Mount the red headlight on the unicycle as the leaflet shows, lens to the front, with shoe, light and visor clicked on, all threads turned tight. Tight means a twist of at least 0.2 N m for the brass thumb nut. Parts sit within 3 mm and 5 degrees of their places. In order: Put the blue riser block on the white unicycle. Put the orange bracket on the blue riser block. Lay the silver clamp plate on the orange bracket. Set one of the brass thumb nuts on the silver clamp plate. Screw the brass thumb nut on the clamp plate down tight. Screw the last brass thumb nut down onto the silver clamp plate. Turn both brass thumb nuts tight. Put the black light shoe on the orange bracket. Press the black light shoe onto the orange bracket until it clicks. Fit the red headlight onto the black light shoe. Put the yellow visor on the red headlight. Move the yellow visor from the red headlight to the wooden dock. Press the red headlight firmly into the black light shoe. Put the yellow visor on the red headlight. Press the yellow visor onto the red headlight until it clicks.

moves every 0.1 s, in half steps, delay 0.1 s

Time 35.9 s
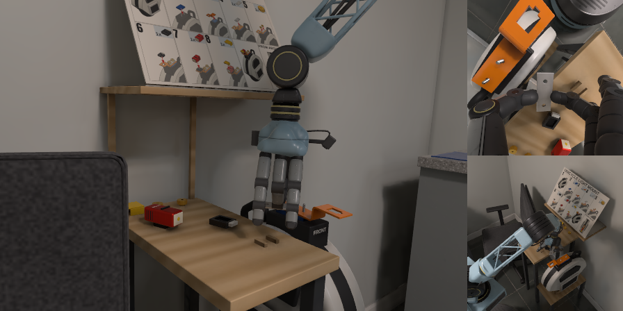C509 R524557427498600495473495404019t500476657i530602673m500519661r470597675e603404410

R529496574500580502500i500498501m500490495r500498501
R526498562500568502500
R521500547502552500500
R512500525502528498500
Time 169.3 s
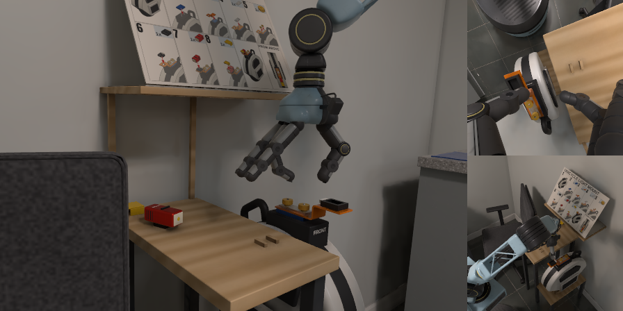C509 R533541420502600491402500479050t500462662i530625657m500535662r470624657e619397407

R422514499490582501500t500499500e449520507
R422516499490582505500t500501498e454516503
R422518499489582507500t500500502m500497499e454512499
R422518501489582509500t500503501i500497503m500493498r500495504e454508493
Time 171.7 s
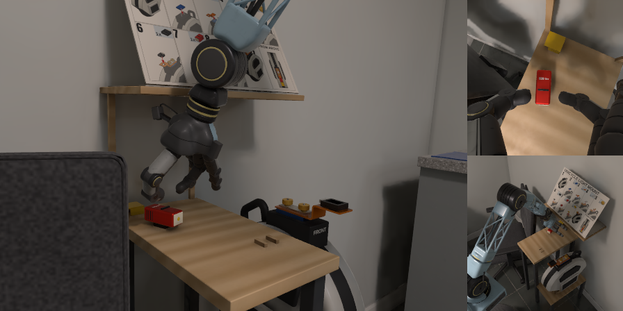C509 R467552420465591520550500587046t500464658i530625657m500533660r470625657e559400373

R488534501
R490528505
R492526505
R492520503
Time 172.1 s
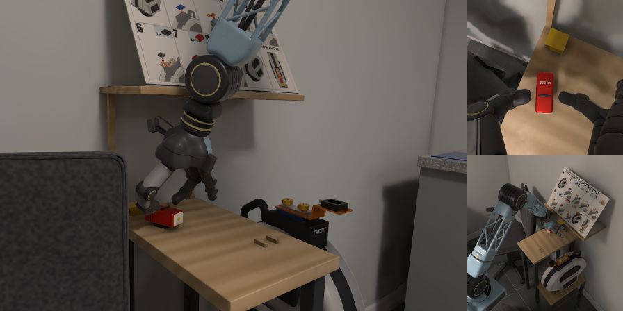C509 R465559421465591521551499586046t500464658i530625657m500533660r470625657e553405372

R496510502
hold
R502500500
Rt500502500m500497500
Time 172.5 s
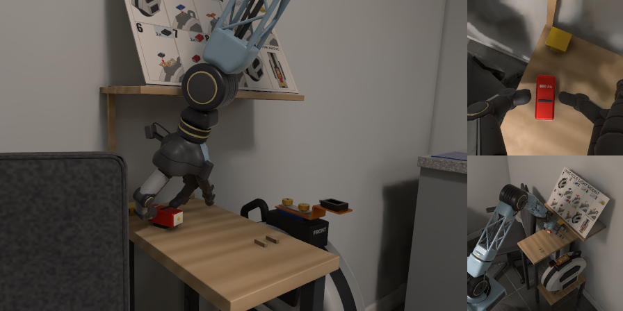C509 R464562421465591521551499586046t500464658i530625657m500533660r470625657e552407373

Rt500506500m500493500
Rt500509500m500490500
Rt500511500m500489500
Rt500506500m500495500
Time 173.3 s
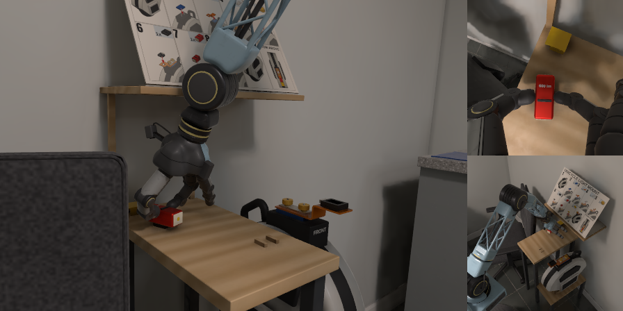C509 R464562421465591521551499586029t500471658i530623658m500524660r470623658e552407373

Rt500515494i500492506m500478489r500492506
Ri500492506r500492506
Ri500492505r500492505
Ri500492505m500477489r500492505
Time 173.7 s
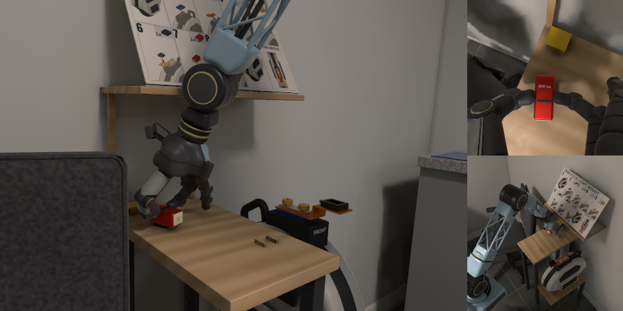C509 R464562421465591521551499586027t500472657i530613666m500523659r470613666e552407373

R500490500i500492505r500492505
R500474500i500492505r500492505
R510460499500502500500i500492504m500477488r500492504
R524458500500504500500i500493504r500493504
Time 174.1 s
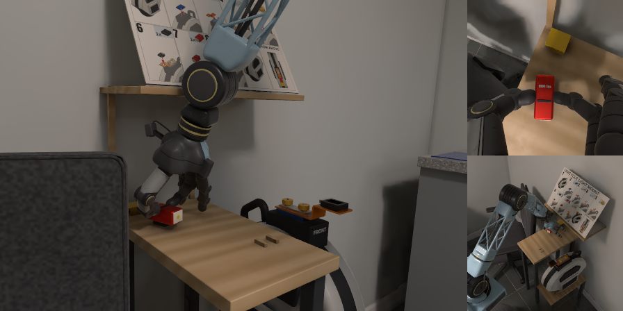C509 R464560421465591521551499586027t500472657i530603672m500523659r470603672e553406373

R550466497500506500500i500494503r500494503
R580478499500510500500
R602486499498512500500
R610492497498512500500
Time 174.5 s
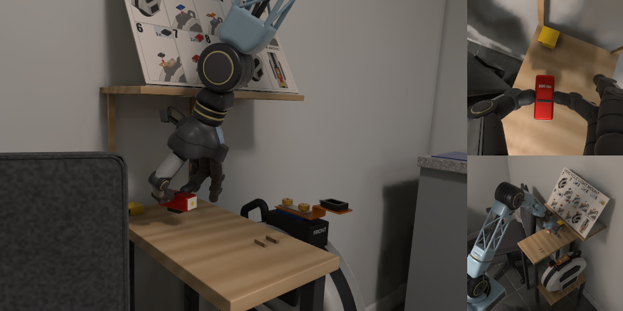C509 R474553421466591523555499584027t500472657i530596676m500523659r470595676e559398369

R612490499500512500500
R610486499500510500500
R610480501500510498500
R610478503500512498500
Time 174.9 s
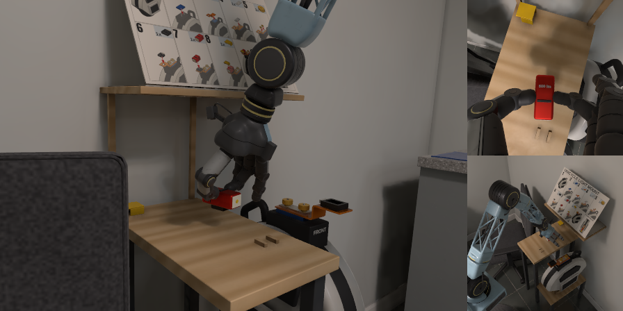C509 R496550420467591526561500579027t500472657i530595676m500523659r470595676e569389366

R608478501498512498500
R608476501498510500500
R610478503500510500500
R608480501500510498500
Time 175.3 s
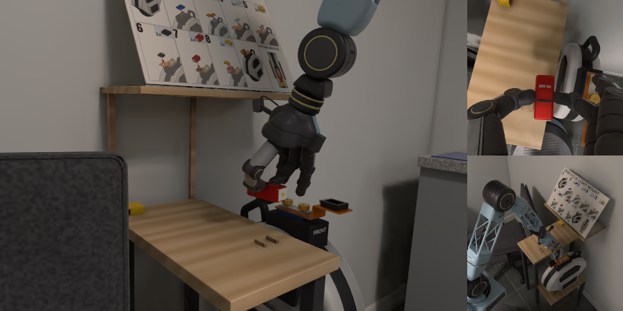C509 R519546421469591528567500574027t500472657i530595676m500523659r470595676e582381364

R606486499500512498500
R610490503500512500500e553476489
R608496503500512500500e549480493
R602502501498512498500e540486501
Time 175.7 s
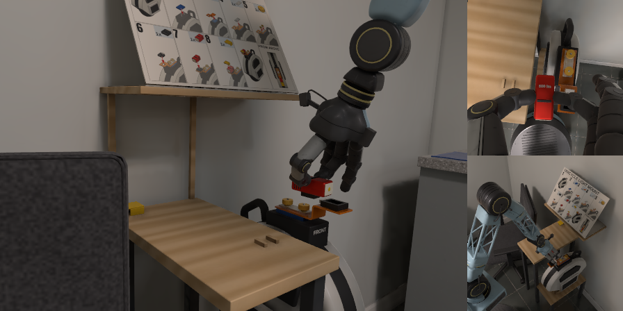C509 R541543421471591531573500569027t500472657i530595676m500523659r470595676e594375362

R586510502498510498500e528494506
R564514502500506500500
R536512502500504500500
R516506503
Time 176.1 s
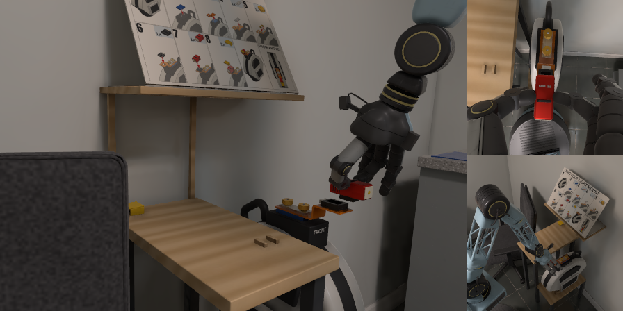C509 R559544421473591532577501564027t500472657i530595676m500523659r470595676e600373363

hold
R500500500500500498500
hold
hold
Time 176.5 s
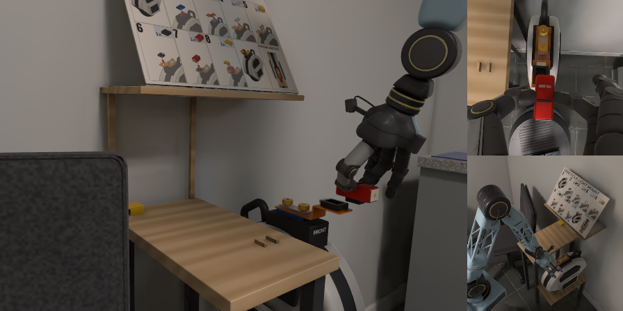C509 R561545421474591532578500563027t500472657i530595676m500523659r470595676e600373363

hold
R487500509t500518490m500471483
R475502516t500519490m500470482
R468504524498500498500t500520490m500468482
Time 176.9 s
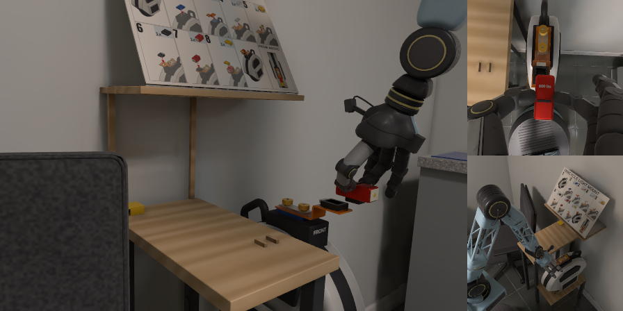C509 R560545422474591532578500563027t500473657i530595676m500523659r470595676e600374364

R468504524m500468481
R472504522498500498500
R479506515
R487508509m500469482
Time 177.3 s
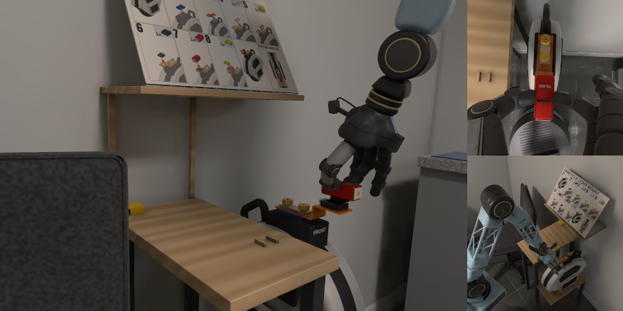C509 R554546426475592531578500563027t500473657i530595676m500523660r470595676e597376367

R496508504
R500508502
R500508500
R500508500t500518491m500470483
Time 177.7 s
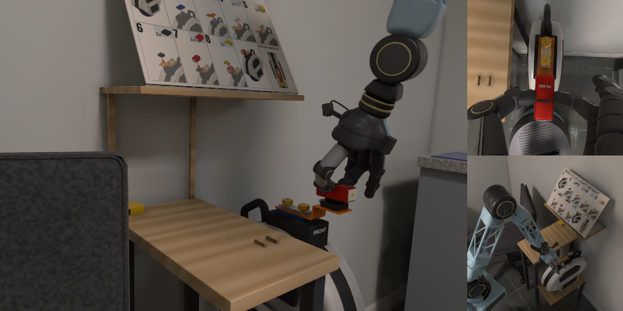C509 R552547428475592531578500563027t500473657i530595676m500523660r470595676e595377368

hold
Rt500519491m500469482
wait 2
R500502500500502500500
R500498498
R500498498500502498500
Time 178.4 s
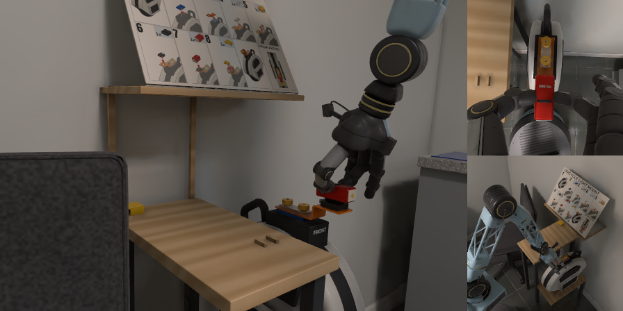C509 R552548428475592531578500563027t500473657i530595676m500523660r470595676e595377368

R502500498
R502504498
R502506498
R502506498
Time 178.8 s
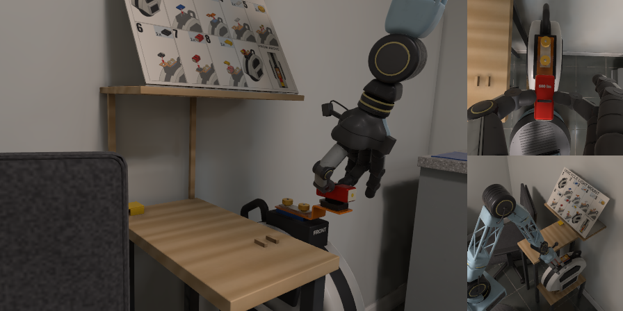C509 R552547428476592531578499562027t500473657i530595676m500523660r470595676e594377367

R502508498
hold
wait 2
R502500498
R500494500
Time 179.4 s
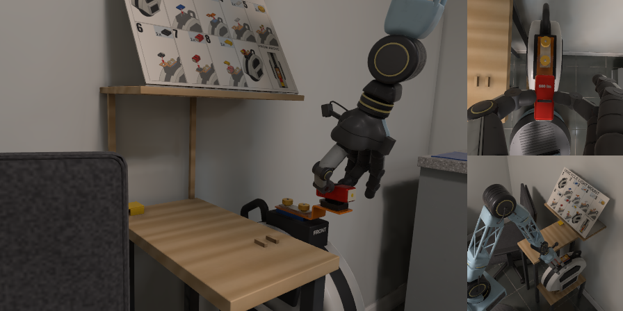C509 R552548428476592531579499562027t500473657i530595676m500523659r470595676e594377368

R500492500
R500494498
hold
R500500500
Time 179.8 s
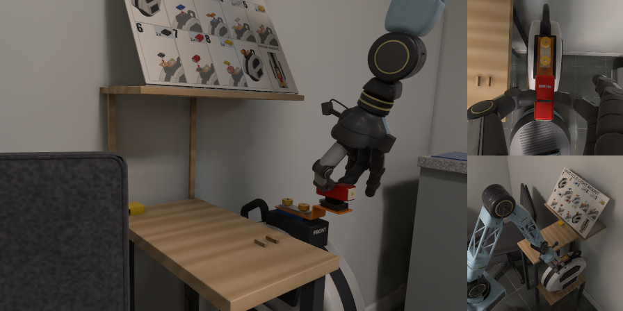C509 R552547428477592531579499562027t500473657i530595676m500523660r470595676e595377367

hold
hold
hold
hold
R500502500t500518492m500470482
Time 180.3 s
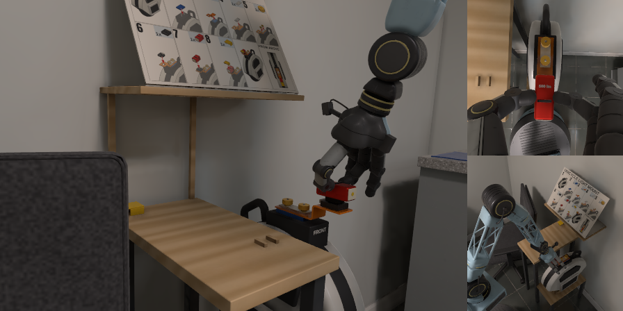C509 R552547428476592531579499562027t500473657i530595676m500523660r470595676e594377367

R502504500
R502506500
R500506498
R500506498
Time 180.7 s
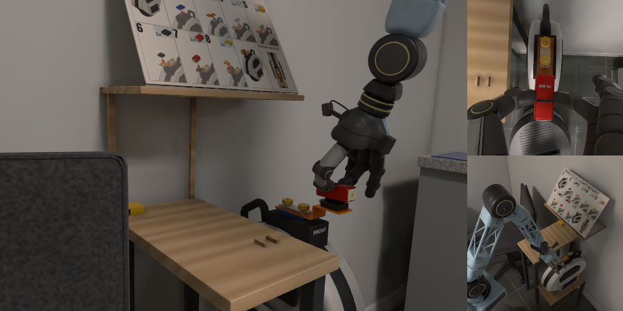C509 R552547428476592531579499562027t500473657i530595676m500523660r470595676e594377367

R502506498
R502508498
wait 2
R502512498t500519491m500469481
R502518498
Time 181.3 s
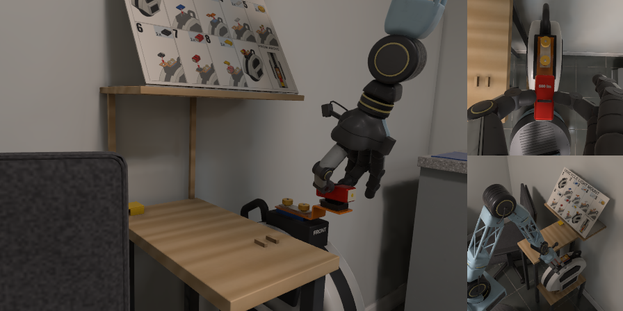C509 R552548428476592531579499562027t500473657i530595676m500523659r470595676e594377368

R502522498
R502524498
R502528498
R500528500
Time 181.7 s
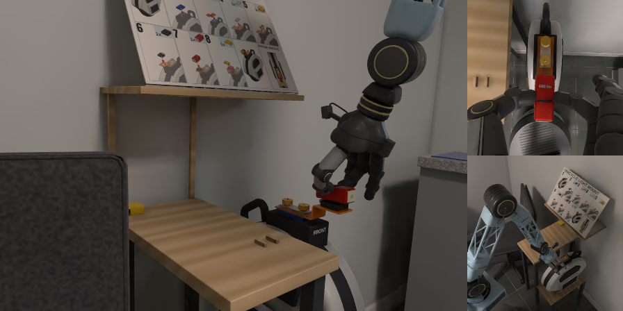C509 R552549428476592531579499562027t500473657i530595676m500523659r470595676e592378369

R500532500
R500534500
R502534500
R502532500
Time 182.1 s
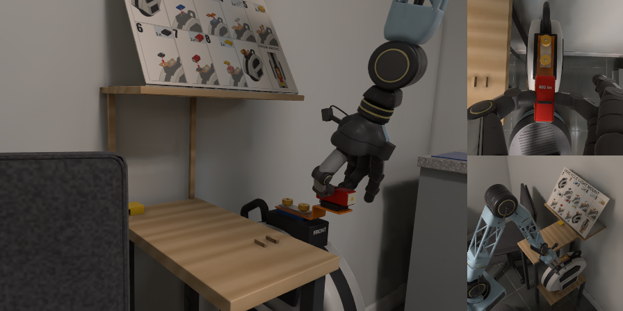C509 R552550428476592532578499562028t500473655i530595676m500524657r470595676e591379369

R502524500
R502514500
R502506500
R502500500
